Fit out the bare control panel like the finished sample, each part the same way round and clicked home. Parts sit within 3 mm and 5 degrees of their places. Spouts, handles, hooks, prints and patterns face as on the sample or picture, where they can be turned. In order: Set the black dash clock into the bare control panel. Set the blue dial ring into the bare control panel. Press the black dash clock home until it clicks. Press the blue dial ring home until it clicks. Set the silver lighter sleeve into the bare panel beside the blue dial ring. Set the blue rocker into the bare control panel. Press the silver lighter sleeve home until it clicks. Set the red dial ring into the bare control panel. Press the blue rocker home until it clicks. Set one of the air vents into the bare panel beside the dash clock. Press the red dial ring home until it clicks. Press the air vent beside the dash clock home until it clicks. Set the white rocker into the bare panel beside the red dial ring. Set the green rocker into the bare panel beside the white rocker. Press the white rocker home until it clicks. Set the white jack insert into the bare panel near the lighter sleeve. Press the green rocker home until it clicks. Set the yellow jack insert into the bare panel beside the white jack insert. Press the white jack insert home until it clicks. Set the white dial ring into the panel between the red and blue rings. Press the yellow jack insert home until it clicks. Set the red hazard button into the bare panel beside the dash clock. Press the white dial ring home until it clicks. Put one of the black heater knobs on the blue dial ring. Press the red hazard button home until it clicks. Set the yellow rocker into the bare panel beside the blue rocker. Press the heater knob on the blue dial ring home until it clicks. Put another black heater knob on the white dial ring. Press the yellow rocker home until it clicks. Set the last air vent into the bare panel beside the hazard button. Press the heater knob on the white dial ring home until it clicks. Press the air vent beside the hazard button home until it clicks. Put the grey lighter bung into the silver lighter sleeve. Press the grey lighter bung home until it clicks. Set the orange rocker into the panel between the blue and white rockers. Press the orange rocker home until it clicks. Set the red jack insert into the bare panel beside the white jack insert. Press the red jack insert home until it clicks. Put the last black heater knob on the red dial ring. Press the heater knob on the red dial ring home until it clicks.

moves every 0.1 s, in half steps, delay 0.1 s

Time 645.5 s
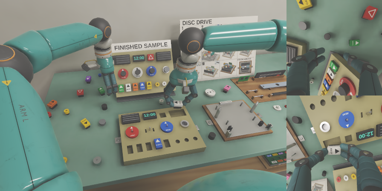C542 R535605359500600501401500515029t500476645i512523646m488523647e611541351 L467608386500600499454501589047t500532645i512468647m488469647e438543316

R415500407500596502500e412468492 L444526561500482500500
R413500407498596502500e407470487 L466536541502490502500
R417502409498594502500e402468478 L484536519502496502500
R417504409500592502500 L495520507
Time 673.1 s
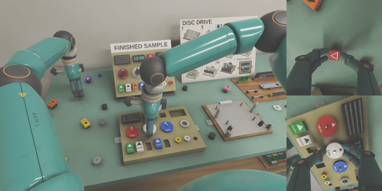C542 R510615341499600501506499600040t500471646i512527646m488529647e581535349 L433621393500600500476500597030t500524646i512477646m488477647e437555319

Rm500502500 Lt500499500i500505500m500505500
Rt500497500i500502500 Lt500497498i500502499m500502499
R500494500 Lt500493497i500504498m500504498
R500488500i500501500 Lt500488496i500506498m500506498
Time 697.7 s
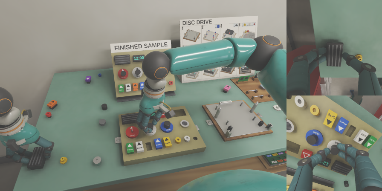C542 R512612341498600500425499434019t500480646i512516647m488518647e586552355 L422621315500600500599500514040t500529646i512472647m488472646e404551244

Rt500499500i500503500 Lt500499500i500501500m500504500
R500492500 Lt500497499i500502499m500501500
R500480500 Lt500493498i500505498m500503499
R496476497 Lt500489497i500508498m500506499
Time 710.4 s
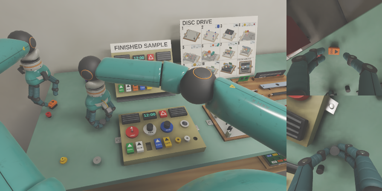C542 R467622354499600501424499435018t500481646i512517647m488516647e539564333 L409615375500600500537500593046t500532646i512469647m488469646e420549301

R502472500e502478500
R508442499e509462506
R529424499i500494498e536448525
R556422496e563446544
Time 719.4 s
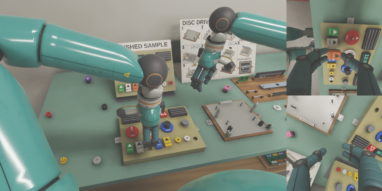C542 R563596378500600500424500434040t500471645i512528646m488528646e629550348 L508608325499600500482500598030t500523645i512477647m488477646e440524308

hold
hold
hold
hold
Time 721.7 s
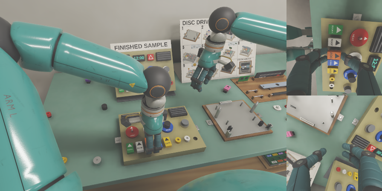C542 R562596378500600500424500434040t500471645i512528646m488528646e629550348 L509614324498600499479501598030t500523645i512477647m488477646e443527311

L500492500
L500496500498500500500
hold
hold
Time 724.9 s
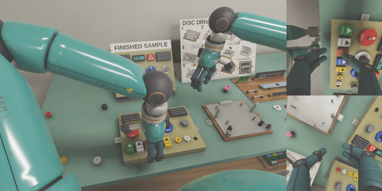C542 R562596378500600500424500434040t500471645i512528646m488528646e629550348 L510613317500600499481501598038t500528645i512473647m488473646e442526310

L500526500
L498530498
L499528496
Lt500502503
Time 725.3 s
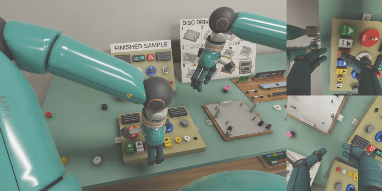C542 R562596377500600500424500434040t500471645i512528646m488528646e629550348 L510614317500600502481498598037t500527643i512473647m488473646e443525310

L499526496t500503503
hold
Lt500504504
hold
L499522496492500499500t500505504
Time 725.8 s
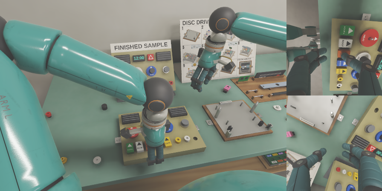C542 R562596377500600500424500434040t500471645i512528646m488528646e629550348 L510614317500600503481497598036t500526644i512473647m488473646e443525310

L498506498496500499500t500505504
L493488503496500499500
L480472511t500505502
L458464521t500494499i500505500m500504500
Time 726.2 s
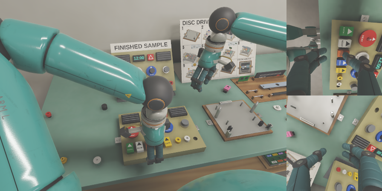C542 R562596378500600500424500434040t500471645i512528646m488528646e629550348 L509612317500600503481497598041t500531648i512473647m488473646e442524309

L427472533496500499500t500492498
L403486543m500504500
L391496549496500501500t500493498e428530440
L389500551t500498499i500501500e440528442
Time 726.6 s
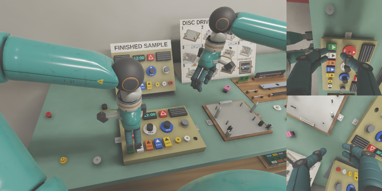C542 R562596378500600500424500434040t500471645i512528646m488528646e629550348 L493608325501600501480499598029t500524646i512478647m488477646e428528298

L389500551e449528446
L389500549m500501500e456528449
L389500549t500501500e467524457
L389500549
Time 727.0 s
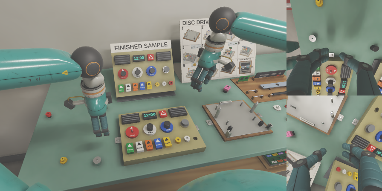C542 R562596378500600500424500434040t500471645i512528646m488528646e629550348 L469608335501600500480501598027t500522645i512478647m488478646e416534286

L389500549
L389500551
L391500551
L391500549
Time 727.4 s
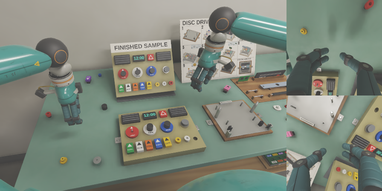C542 R562596378500600500424500434040t500471645i512528646m488528646e629550348 L445607346501600500480501598027t500523645i512478647m488479646e412539280

L389500549e502506511
L391502549e507504520
L400508547
L415522539500502502500
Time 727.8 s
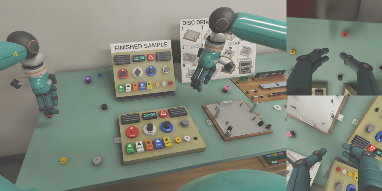C542 R562596378500600500424500434040t500471645i512528646m488528646e629550348 L421608356501600499480501598027t500523645i512478647m488479646e412541282

L442536526
L471538515
L489522506
L498506502
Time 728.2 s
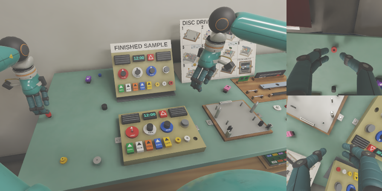C542 R562596378500600500424500434040t500471645i512528646m488528646e629550348 L410615361500600499481501598027t500523645i512478647m488479646e413545288

hold
hold
hold
L500510500
L502520500502500498500
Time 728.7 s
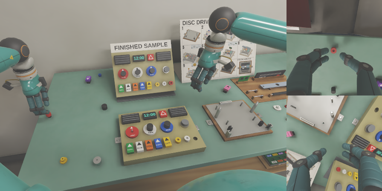C542 R562596378500600500424500434040t500471645i512528646m488528646e629550348 L410615361500600499481501598027t500523645i512478647m488479646e413545288

L502528500
L500530500t500496500i500504500m500503500
L500528500t500495500i500505500m500504500
L500520500t500495500i500505500
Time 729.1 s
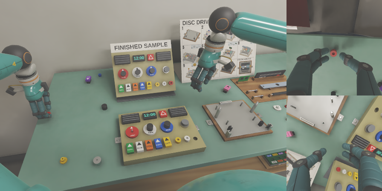C542 R562596378500600500424500434040t500471645i512528646m488528646e629550348 L410621361501600500481500598024t500521645i512480647m488480646e412547288

L500510500t500495500i500505500m500504500
L500504500t500495500i500505500m500504500
Lt500495500i500505500m500504500
Lt500495500i500505500m500504500
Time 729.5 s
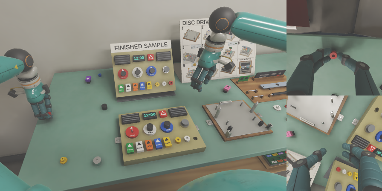C542 R562596378500600500424500434040t500471645i512528646m488528646e629550348 L410623361500600500481500598014t500515646i512485647m488484646e412548288

Lt500501500i500500499m500504501
Lt500499499i500502499m500499500
L500496500t500495498i500505498m500502499
L500470500t500490497i500507498m500504498
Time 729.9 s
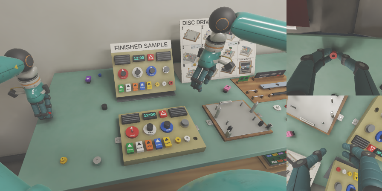C542 R562596378500600500424500434040t500471645i512528646m488528646e629550348 L410623361500600500481500598012t500515646i512486647m488486647e412548288

L506442499t500491497
L526424493500500502500t500493497m500505498e504468489
L553420489498500502500i500507498e508464491
L584442483e506470489
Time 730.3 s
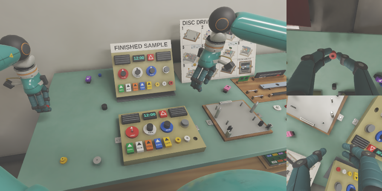C542 R562596378500600500424500434040t500471645i512528646m488528646e629550348 L414610360500600500481500598010t500513645i512486647m488486646e412544287

L608472477e505478493
L619490473t500493497m500505498
L623498474t500492497i500508497m500506498
L625500474t500491497m500507498
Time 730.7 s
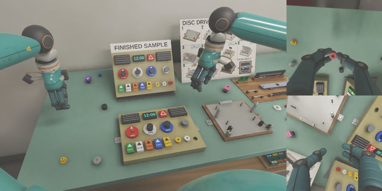C542 R562596378500600500424500434040t500471645i512528646m488528646e629550348 L437604355499600500481500598009t500513645i512487647m488486646e414538285

L625500474i500509497
L625500474e532476536
L625500474t500492497i500507498m500505498e539472542
L625500474t500494497i500506498m500504498e546474547
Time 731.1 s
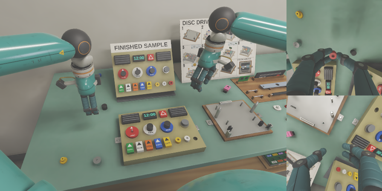C542 R562596378500600500424500434040t500471645i512528646m488528646e629550348 L464604350499600500481500598009t500513646i512487647m488487646e418535291

L623502474e552476550
L623502474
L625500474
L625500474
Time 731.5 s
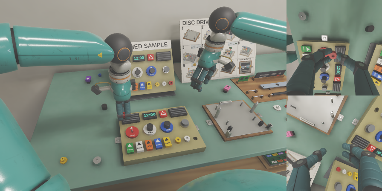C542 R562596378500600500424500434040t500471645i512528646m488528646e629550348 L491604344499600500481500598010t500513645i512487647m488487646e430529302

L623500474e586476550
L623500474e595476546
L623498474e600482541
L623500474e605490538
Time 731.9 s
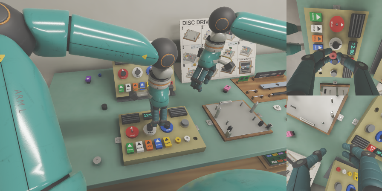C542 R562596378500600500424500434040t500471645i512528646m488528646e629550348 L518604339499600499481500598010t500513645i512487647m488487646e449524313

L620502475e606492530
L612514476
L597526479
L563540487
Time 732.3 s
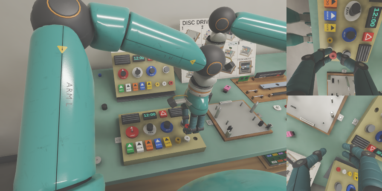C542 R562596378500600500424500434040t500471645i512528646m488528646e629550348 L543606333499600499481500598009t500513645i512487647m488487646e472523320

L534546494
L511532498
hold
hold
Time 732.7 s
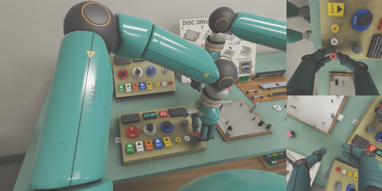C542 R562596378500600500425500434040t500471645i512528646m488528646e629550348 L549613332499600499481500598009t500513645i512487647m488487646e481527323

hold
L500500500
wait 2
L500502502
L500506502498500502500
L500510502
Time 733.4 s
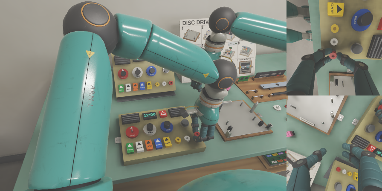C542 R562596378500600500424500434040t500471645i512528646m488528646e629550348 L549614332500600499481501598009t500513645i512487647m488487646e481527323

L500510502
L500508502
L500508500
L500506500t500497499i500503499m500503499
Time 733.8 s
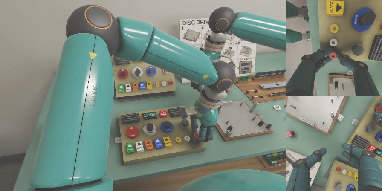C542 R562596378500600500424500434040t500471645i512528646m488528646e629550348 L549616332499600499481501598009t500513645i512487647m488487646e482528324

L500506500t500501500i500501500m500501500
Lt500501500i500498500m500498500
Lt500502500i500497500m500497500
Lt500503500i500496500m500496500
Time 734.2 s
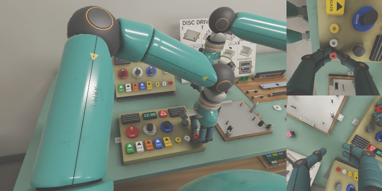C542 R562596378500600500424500434040t500471645i512528646m488528646e629550348 L549617332499600498481501598012t500515645i512486647m488486646e482529324

hold
Lm500499500
L500494500m500501500
L500486500
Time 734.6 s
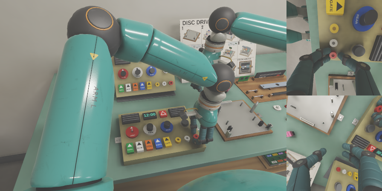C542 R562596378500600500424500434040t500471645i512528646m488528646e629550348 L549617332499600498481501598018t500518646i512483647m488483646e482529324

L501480496i500499500
L502482490t500501500m500499500
L504486480502500498500
L505494472
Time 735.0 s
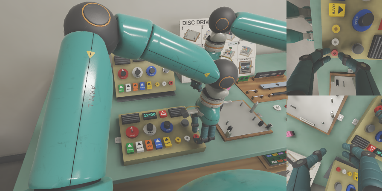C542 R562596378500600500424500434040t500471645i512528646m488528646e629550348 L549613331499600499481501598019t500518646i512482647m488483646e481527323

L505506474
L503520484i500500499
L499528496
L496532499500500500500
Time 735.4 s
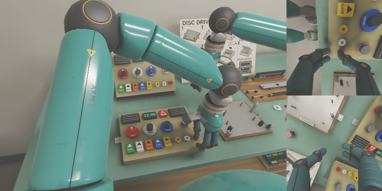C542 R562596378500600500424500434040t500471645i512528646m488528646e629550348 L550614327500600500481500598019t500518645i512482647m488482646e482525322

L496536497
hold
Lt500505504
hold
